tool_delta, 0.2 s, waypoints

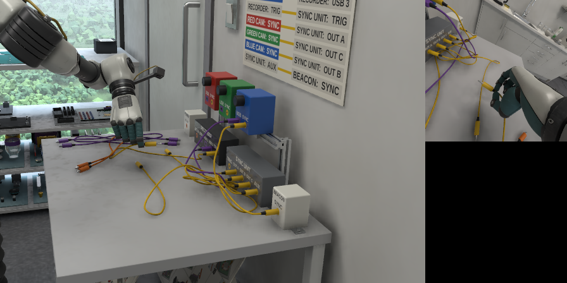R -168 415 1182, 20 98 -6, 15 -9 -98, 0, tips 18 38 106, 20 54 108, 7 45 63, -10 43 55, -22 42 51. Base. Camera 494, 1 31 95, 100 -3 0

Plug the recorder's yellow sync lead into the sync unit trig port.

R554508484496509505501t501506497i501494497m500500500r500500500l501498501 B500500500
